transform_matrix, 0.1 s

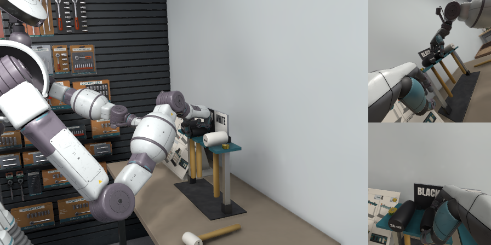R 751 32 297, 23 49 -84, 97 -9 21, 43, tips 22 13 153, 21 98 155, 9 56 78. L 646 258 203, 43 -37 -82, -63 53 -57, 20, tips 22 -38 153, 30 -78 155, 6 -78 155. Base. Camera 114 -1455 693, 35 91 -22, 93 -37 -4
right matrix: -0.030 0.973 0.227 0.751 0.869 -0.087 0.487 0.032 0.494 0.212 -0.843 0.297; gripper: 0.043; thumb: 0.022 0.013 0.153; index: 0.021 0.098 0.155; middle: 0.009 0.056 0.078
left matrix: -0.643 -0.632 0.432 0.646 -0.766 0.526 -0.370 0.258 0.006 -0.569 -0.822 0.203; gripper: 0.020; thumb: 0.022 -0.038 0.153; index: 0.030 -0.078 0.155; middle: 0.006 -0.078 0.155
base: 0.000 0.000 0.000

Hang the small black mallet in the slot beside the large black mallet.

right matrix: -0.033 0.972 0.232 0.752 0.873 -0.086 0.481 0.032 0.487 0.218 -0.845 0.297; gripper: 0.029; thumb: 0.025 0.036 0.151; index: 0.024 0.078 0.151
left matrix: -0.643 -0.632 0.433 0.646 -0.766 0.526 -0.370 0.258 0.006 -0.569 -0.822 0.203; gripper: 0.019; thumb: 0.021 -0.038 0.153; index: 0.030 -0.079 0.155
